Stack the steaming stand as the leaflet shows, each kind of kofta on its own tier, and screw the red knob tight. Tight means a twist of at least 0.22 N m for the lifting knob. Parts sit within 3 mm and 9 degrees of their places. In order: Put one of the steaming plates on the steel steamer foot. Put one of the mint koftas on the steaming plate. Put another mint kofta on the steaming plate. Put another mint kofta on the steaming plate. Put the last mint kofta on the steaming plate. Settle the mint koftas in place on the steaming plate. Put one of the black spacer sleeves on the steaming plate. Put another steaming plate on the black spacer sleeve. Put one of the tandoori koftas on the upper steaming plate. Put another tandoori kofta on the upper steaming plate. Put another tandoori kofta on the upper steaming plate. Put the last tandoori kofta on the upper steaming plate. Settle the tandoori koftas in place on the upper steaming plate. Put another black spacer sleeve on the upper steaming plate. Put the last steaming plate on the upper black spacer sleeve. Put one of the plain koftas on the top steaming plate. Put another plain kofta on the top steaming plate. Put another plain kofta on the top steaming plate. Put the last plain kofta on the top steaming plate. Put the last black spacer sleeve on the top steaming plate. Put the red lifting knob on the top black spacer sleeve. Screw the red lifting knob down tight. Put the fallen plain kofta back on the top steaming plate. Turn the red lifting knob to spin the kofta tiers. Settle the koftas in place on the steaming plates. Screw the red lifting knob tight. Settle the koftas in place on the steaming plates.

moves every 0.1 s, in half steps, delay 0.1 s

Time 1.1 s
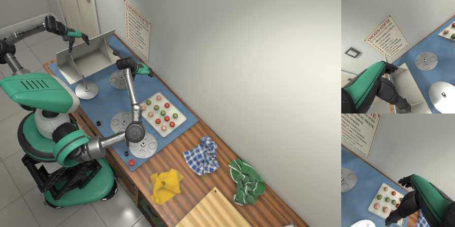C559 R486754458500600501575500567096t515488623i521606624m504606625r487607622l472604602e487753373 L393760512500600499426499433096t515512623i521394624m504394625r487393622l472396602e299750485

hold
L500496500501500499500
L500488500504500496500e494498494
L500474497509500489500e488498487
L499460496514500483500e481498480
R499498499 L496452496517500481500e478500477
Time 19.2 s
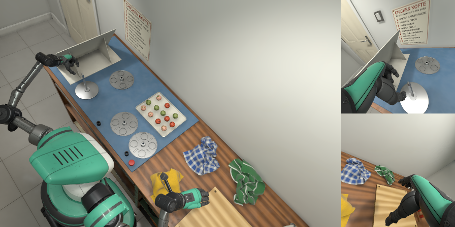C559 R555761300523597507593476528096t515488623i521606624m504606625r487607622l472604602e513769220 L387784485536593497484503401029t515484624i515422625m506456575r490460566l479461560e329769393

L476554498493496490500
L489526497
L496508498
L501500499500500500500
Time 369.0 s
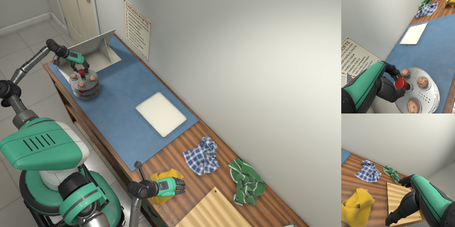C559 R529761311523597507593476528096t515488623i521606624m504606625r487607622l472604602e486768231 L395784486500600500401500490027t517474624i523431625m506432625r490459558l478460552e321766428

L500498500500554500500t498491498i500505499m500505499r500499499
L500498500500522500500t499497500i500502500m500502500
L500498500500490500500t500501500i500499500m500499500r500501501l500501501
L499498499500450500500t500501500i499498500
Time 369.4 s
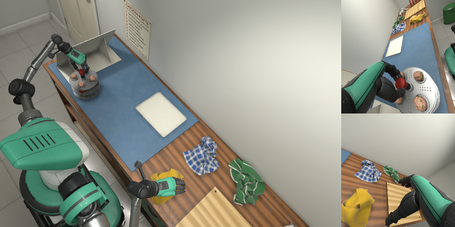C559 R529761311523597507593476528096t515488623i521606624m504606625r487607622l472604602e486768231 L396784486500600500404501528028t517475624i524431625m506432625r490459557l478459551e331772435

L500500500499422501500t500501500i499498500m500498500
L499500499499406501500t501502500i500497500m500497500e432454441
L501500499499404499500t500504500i500495500m500495500r500500501l501500501
L501498499500402497500t499504500i500496500r500500502l501501504
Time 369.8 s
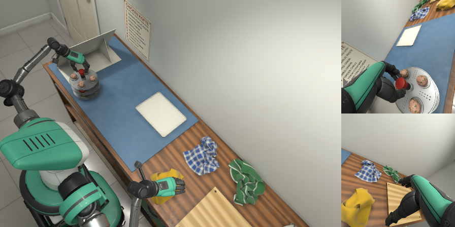C559 R529761311523597507593476528096t515488623i521606624m504606625r487607622l472604602e486768231 L395784486499600500402499483033t517477625i523429625m506429626r490460558l478460552e320766427

L501502499499402499500i500498500r500499505
L501500499500402500500t499502500r500500504l500500502
L500500500500404500500t499501500l500500502
L500500500501404499500r500500502
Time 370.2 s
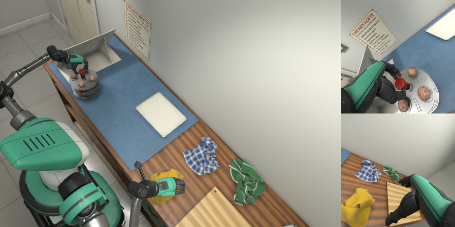C559 R529761311523597507593476527096t515488623i521606624m504606625r487607622l472604602e486768231 L396784486500600499434499425040t516480625i523425625m506425625r490459562l479461556e314759419

L500500500501406499500r500500502l500500502
L500500500500420500500r500500502l500500502
L500500500499440499500t500496500i500503500m500503500r500500502l500500502
L500500500497468500500t500494500i500505500m500505500
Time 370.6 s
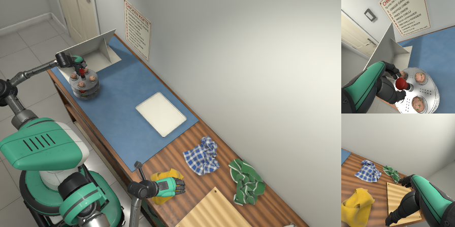C559 R529761311523597507593476527096t515488623i521606624m504606625r487607622l472604602e486768231 L396784486500600501490501400041t515481625i523425625m506425625r490460564l478461558e319761425

Li500505500m500505500
Lt500495500i500505500m500505500
L500500500501504501500t500498500i500501500m500501500
L500500500501518501500t500494498i500502499m500502499r500500499l501500499
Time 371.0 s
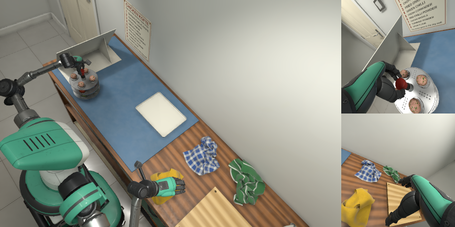C559 R529761311523597507593476528096t515488623i521606624m504606625r487607622l472604602e486768231 L396784486501600500505500400031t515476625i523430626m506431626r490460566l478461559e322765429

L500500500500536500500t500488497i500504499m500504498r500500497l501500497
L500500500500560500500t501485496i500506499m500505498
L500498500500580500500t500487497r500500497
L499498501500592500500t500486497i499506499m500506499r500500497l500500498
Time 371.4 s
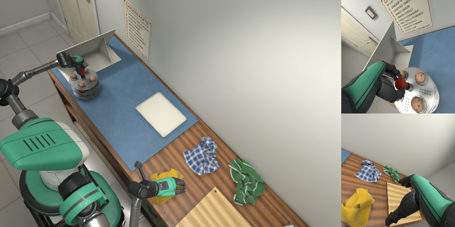C559 R529761311523597507593476528096t515488623i521606624m504606625r487607622l472604602e486768231 L396784486500600500482500402028t516475624i524431625m506432625r490460563l479461557e318759423

L499498501500594497500i499507498m500507498l501499498
L501498501500594497500r500500497l501499498
L501498501501594499500r500500497l500499498
L500498500501596499500
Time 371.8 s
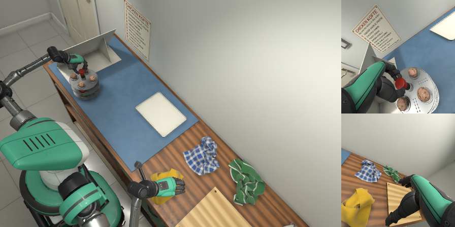C559 R529761311523597507593476528096t515488623i521606624m504606625r487607622l472604602e486768231 L395784486500600499427499432027t516474624i524432625m506432625r491460560l479460555e314758419

L500498500501594499500r499499498l500500498
L500498500501594499500
L500496500501592499500r499499498l500499498
L500498500500576500500
